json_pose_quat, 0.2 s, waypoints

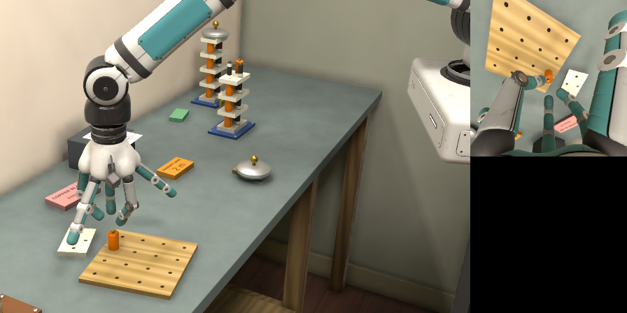R 703 149 82, 0 0 -100, 81 -59 0, 28, tips 0 -22 147, 112 -36 130, 13 18 147, -13 18 147, -113 -37 129. Camera 437 1116 673, 5 -90 -43, -100 -8 5
{"arm": {"position": [0.703, 0.149, 0.082], "rotation": [0.000, -0.891, -0.454, 0.002], "gripper": 0.028, "thumb": [0.000, -0.022, 0.147], "index": [0.112, -0.036, 0.130], "middle": [0.013, 0.018, 0.147], "ring": [-0.013, 0.018, 0.147], "little": [-0.113, -0.037, 0.129]}}

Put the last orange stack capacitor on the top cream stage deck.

{"arm": {"position": [0.702, 0.150, 0.070], "rotation": [0.001, -0.889, -0.458, -0.002], "gripper": 0.029, "thumb": [0.000, -0.022, 0.146], "little": [-0.112, -0.036, 0.130]}}
